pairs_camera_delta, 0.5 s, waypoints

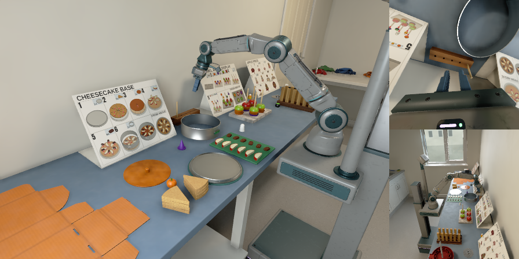R 5 -225 1327, -29 84 46, -25 40 -88, 22. Base. Camera 544, 3 -91 -42

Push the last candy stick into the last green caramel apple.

position x=-80 y=+37 z=-30 rotation rx=+0.1 ry=+2.4 rz=+1.3 | base forward=+0 left=+0 turn_left=+0.0
